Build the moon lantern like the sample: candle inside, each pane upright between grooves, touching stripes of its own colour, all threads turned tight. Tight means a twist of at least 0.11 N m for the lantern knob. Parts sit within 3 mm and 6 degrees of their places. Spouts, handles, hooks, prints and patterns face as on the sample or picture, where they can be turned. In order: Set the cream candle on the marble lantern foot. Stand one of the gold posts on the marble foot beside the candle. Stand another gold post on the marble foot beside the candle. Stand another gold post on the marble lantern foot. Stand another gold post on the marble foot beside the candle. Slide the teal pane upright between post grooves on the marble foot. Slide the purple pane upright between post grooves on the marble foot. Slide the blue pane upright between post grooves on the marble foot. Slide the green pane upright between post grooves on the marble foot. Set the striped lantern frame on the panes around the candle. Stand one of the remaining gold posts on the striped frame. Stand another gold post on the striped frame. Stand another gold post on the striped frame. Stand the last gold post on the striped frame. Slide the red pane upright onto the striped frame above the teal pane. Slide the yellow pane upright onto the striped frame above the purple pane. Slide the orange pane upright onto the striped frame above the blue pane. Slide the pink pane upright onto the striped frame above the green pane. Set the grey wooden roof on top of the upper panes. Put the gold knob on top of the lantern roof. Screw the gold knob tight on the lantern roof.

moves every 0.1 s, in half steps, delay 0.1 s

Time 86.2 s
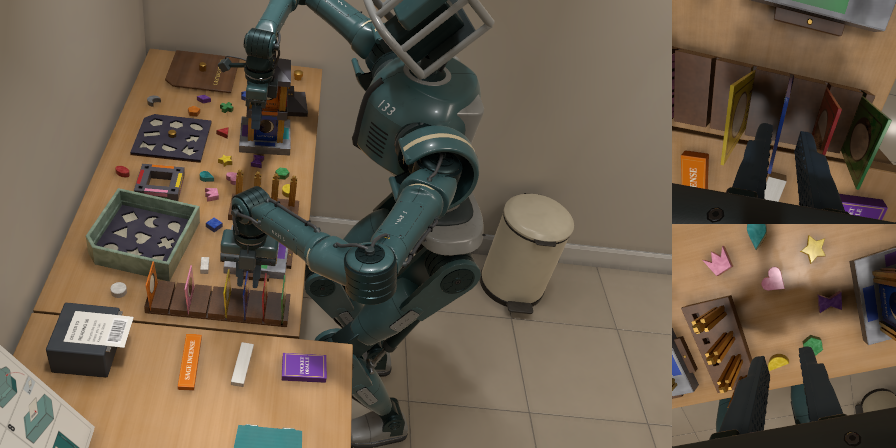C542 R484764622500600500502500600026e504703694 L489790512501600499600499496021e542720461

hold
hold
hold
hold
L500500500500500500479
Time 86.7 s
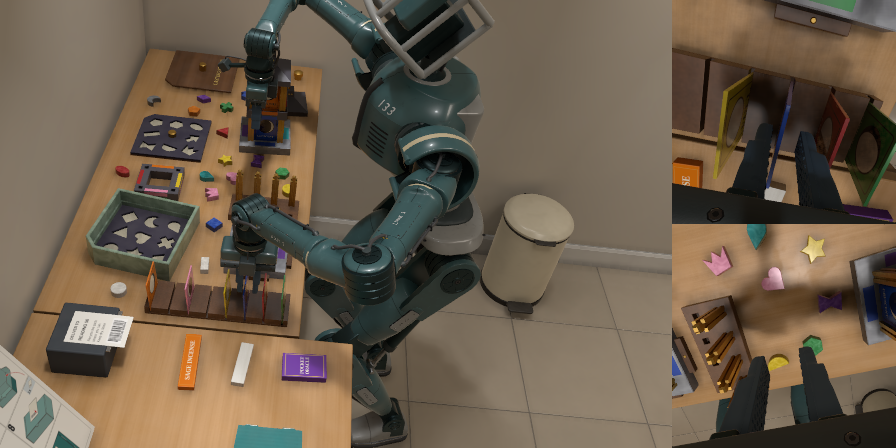C542 R484764622500600500502500600026e504703694 L489793512500600499600500497021e541721461

hold
hold
hold
L500496500
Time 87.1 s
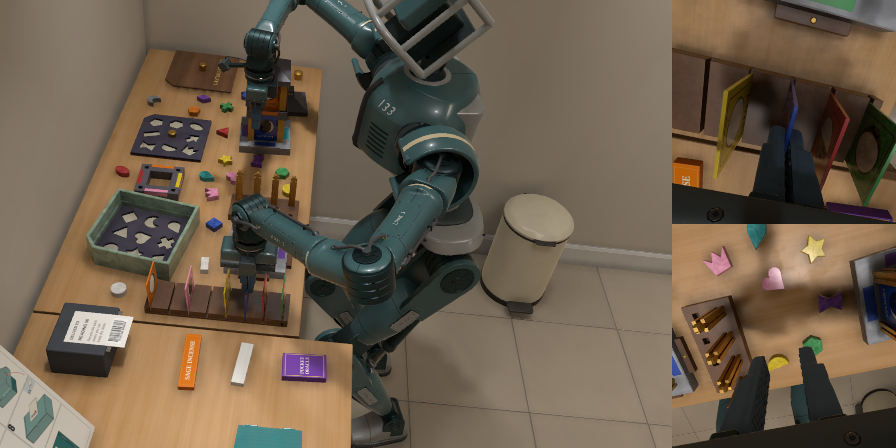C542 R484764622500600500502500600026e504703694 L489793511500600499600500497002e541721461

L500482500
L500458500
L500428500
L502408507500496500500
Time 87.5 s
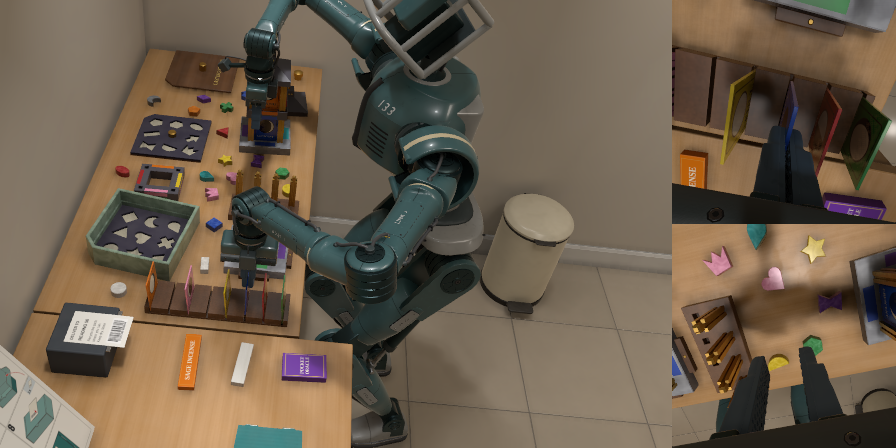C542 R484764622500600500502500600026e504703694 L489787512500600499600500497002e542719461

L502400523500482500500
L502410547498462499500e476456516
L504434575498436499500
L506462597500418500500
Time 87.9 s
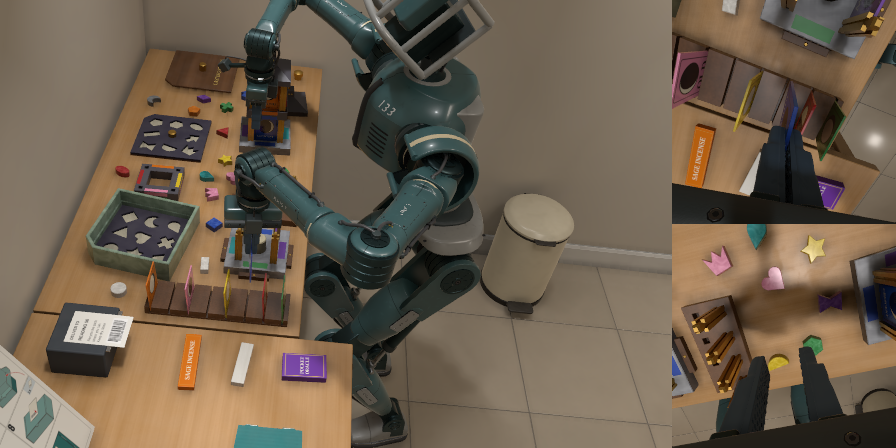C542 R484764622500600500502500600026e504703694 L489767519500600499598500517002e540712462

L507482606500408500500
L507492609500406500500
L507496609499406502500e430474569
L507498606500406503500e437472573
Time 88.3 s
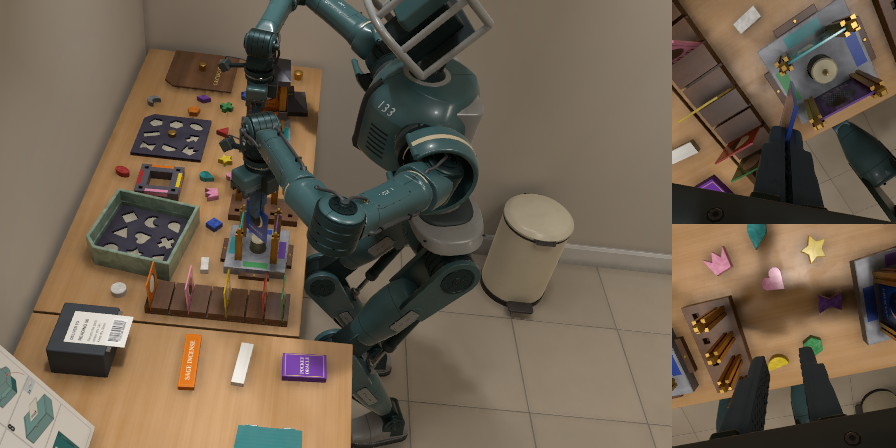C542 R484764622500600500502500600026e504703694 L490763542500600498567502575002e526706473

L506498600502412501500e445474577
L504498585502424501500
L502496559502446501500
L503498534502468501500
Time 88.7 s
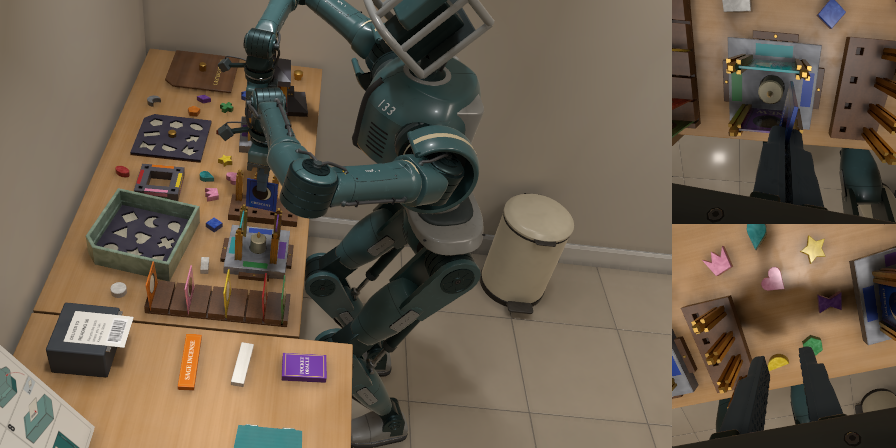C542 R484764622500600500502500600026e504703694 L491763562500600497513503599002e514700489

L501500514
L500500503500496500500
hold
hold
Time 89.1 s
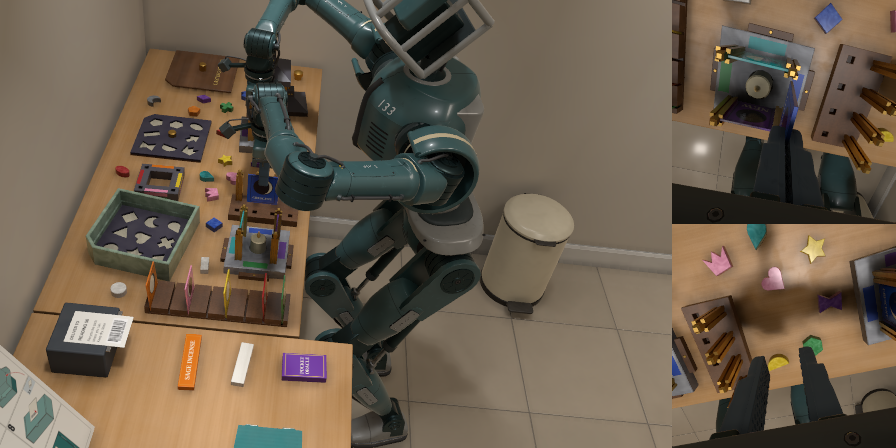C542 R484764622500600500502500600026e504703694 L492762564500600498503502600002e512700493

L498510499501500498500
L496520499503500500500
L497526497
L500530500
L500534500
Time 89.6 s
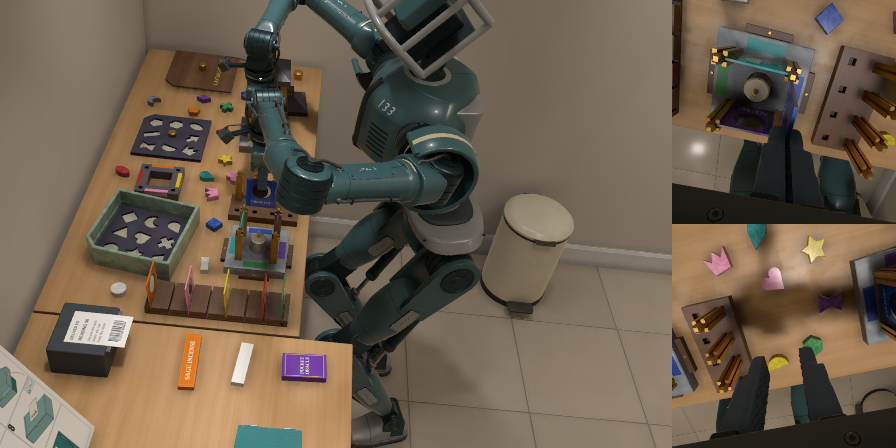C542 R484764622500600500502500600026e504703694 L491766564500600499503501600002e511702492

L500540500
L500554500
L501566498
L501566498e493526505
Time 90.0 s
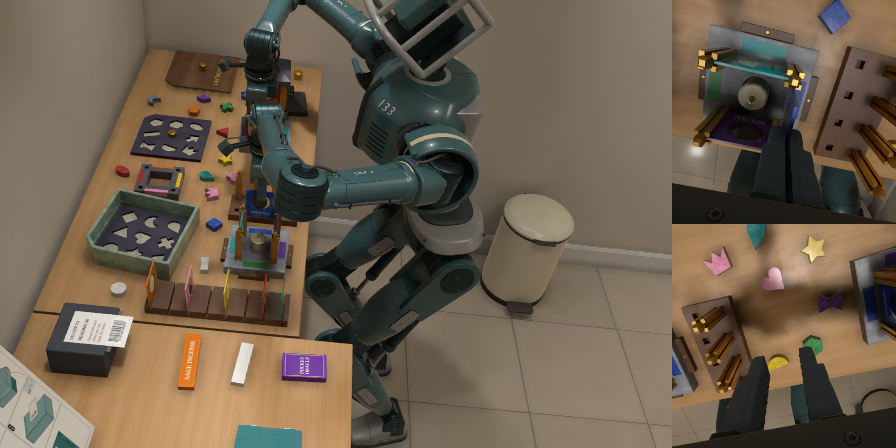C542 R484764622500600500502500600026e504703694 L491775564500600499504501600002e510707493

L500556500
L500540500
L500526500
L500514500
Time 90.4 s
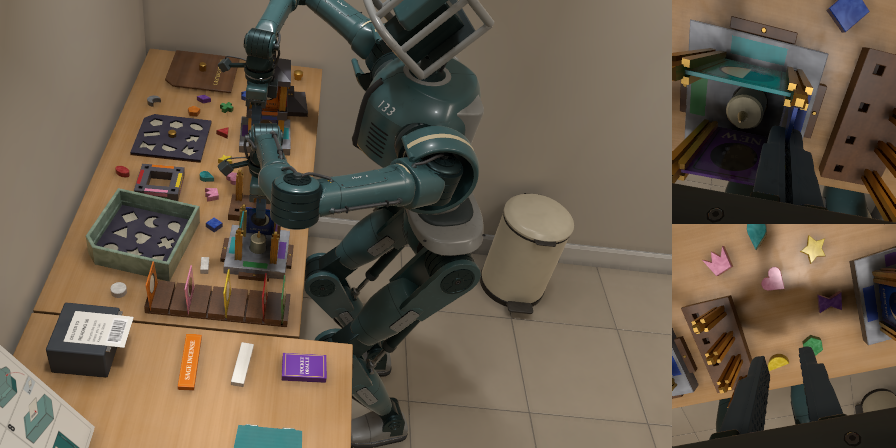C542 R484764622500600500502500600026e504703694 L491787564500600499504501600002e509712494

hold
hold
L500500500
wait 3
L500500500500500500519
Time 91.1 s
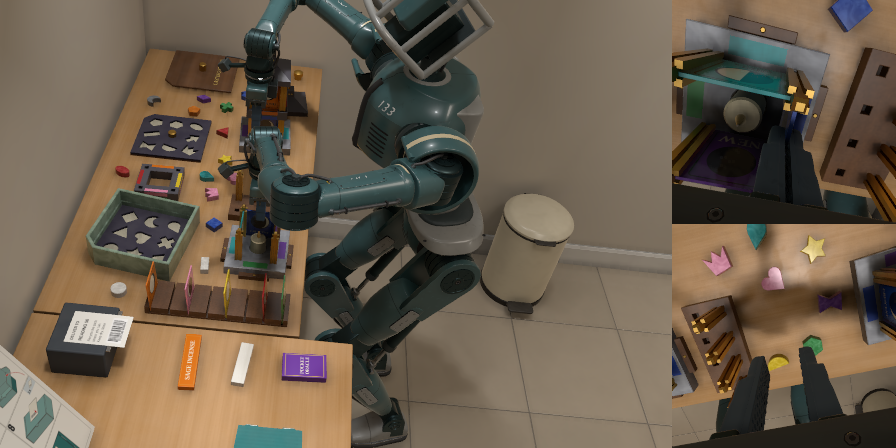C542 R484764622500600500502500600026e504703694 L491789564500600499504501600002e508713494

hold
hold
hold
hold
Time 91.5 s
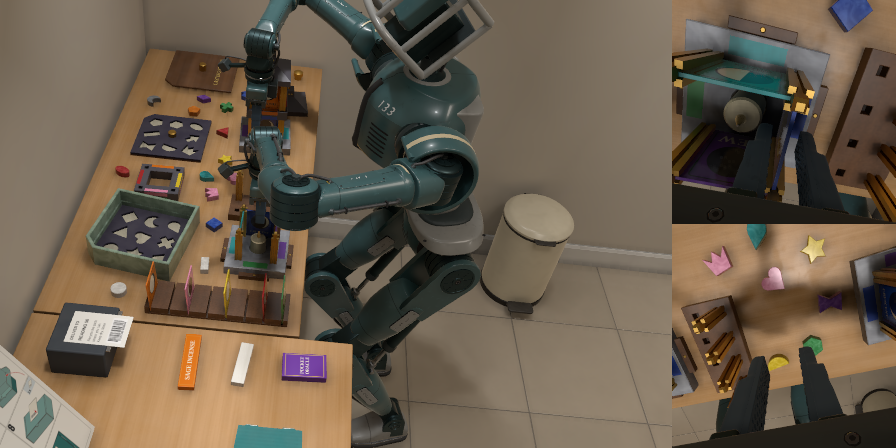C542 R484764622500600500502500600026e504703694 L491789564500600499504501600021e508713494

L500490500
L500476497
L502454491500494500500
L507438482500484500500
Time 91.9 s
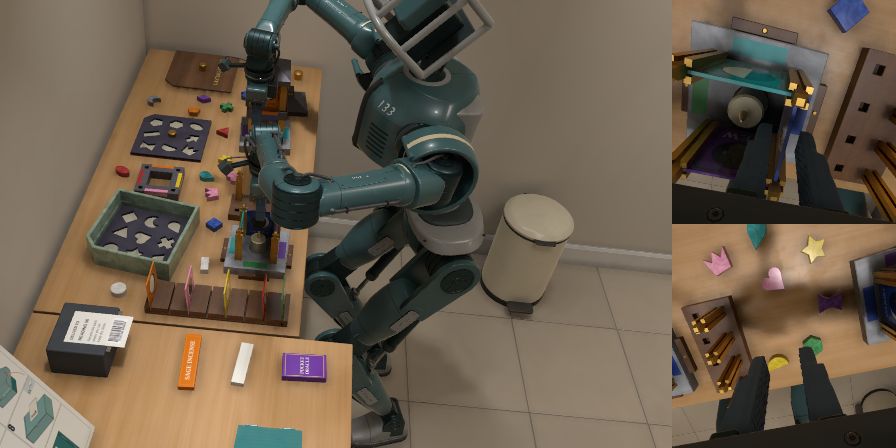C542 R484764622500600500502500600026e504703694 L491785564500600499503501600021e509712494

L516440453500460500500
L525456421500434500500e556472429
L532470398500414500500e576478412
L537474387498404499500e593488404
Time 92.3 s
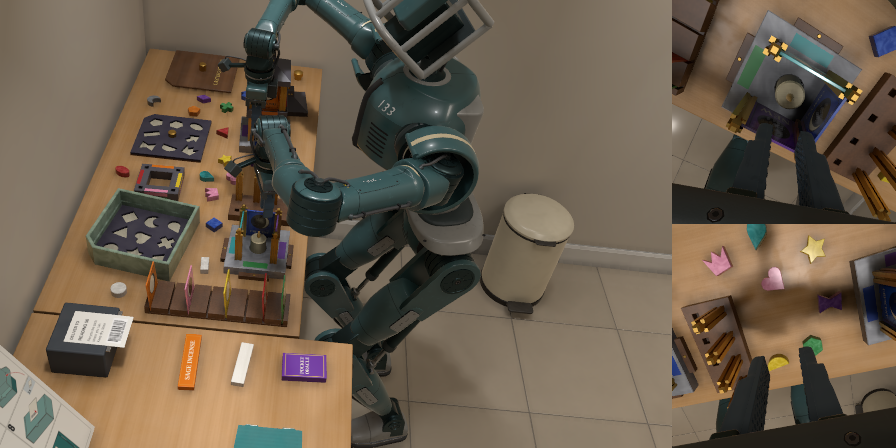C542 R484764622500600500502500600026e504703694 L495774551499600499467501594021e516706484

L538474382500400497500e607498410
L539476381498398499500e616502420
L537488387498402499500
L535506398498412499500
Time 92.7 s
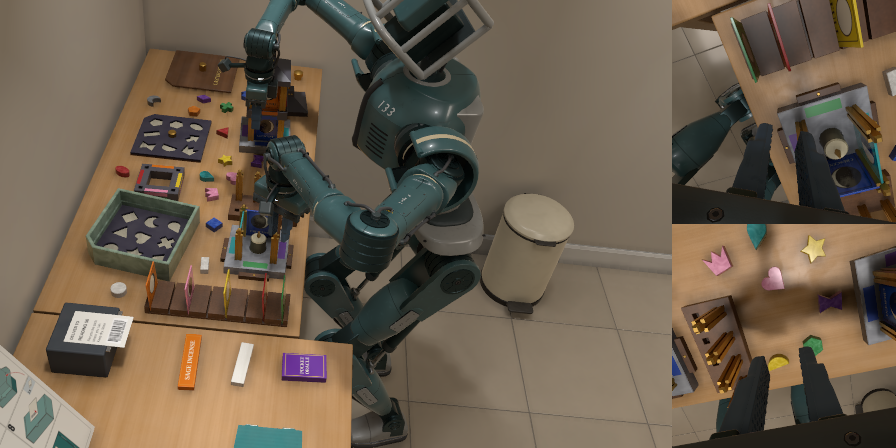C542 R484764622500600500502500600026e505703694 L504768526500600499412500547021e539704464

L525540421497434500500
L515576449497456500500
L507592474500478500500
L502590491500492500500
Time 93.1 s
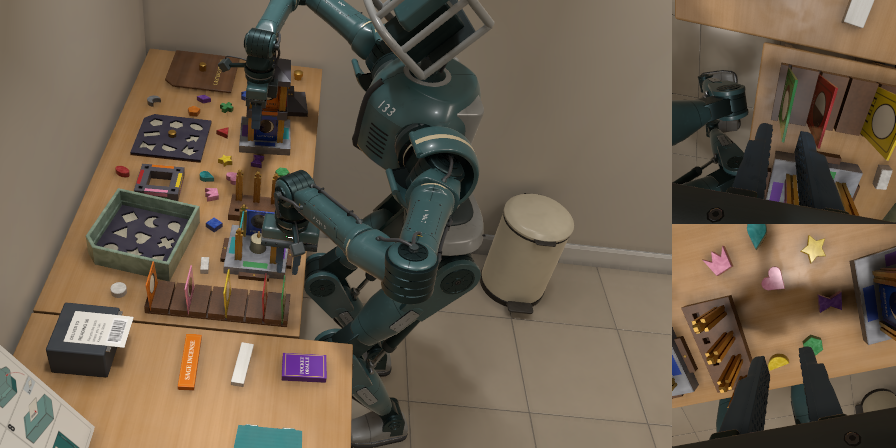C542 R484764622500600500502500600026e505703694 L509779511501600499400501505021e556712456

L500570500
L499548502e487508502
L500524500e493502502
L500508500e496496502
